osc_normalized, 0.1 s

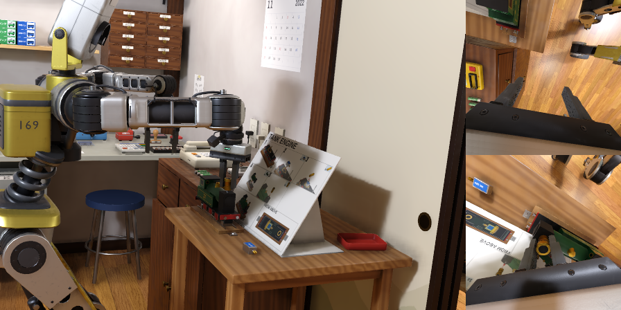R 489 -89 137, 0 0 -100, -61 79 0, 23. L 392 200 184, 0 0 -100, -99 10 0, 78. Base. Camera -321 -1549 537, 48 86 -19, 88 -48 7

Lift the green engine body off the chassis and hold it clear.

[0.000, 0.000, 0.000, 0.000, 0.000, 0.033, 1.00, 0.000, 0.000, 0.000, 0.000, 0.000, 0.000, -0.42, 0.000, 0.000, 0.000]
